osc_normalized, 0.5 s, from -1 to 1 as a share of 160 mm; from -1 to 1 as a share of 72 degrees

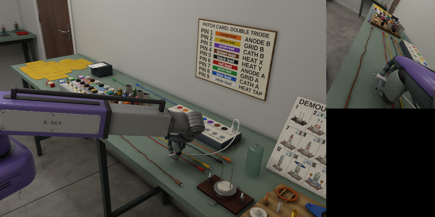R 609 -251 23, -13 2 -99, 57 82 -6, 0, tips 17 37 104, 19 59 103, 7 33 70, -8 28 65, -17 31 57. Base. Camera -177 -829 708, 70 56 -43, 63 -78 1

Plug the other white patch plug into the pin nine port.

[0.018, -0.001, 0.047, -0.003, -0.007, 0.000, 1.00, 0.000, 0.000, 0.000, 0.000, 0.000, 0.000, 0.000, 0.000, 0.000, 0.000, 0.000, 0.000, 0.000, 0.000, 0.000, 0.000, 0.000, 0.000]
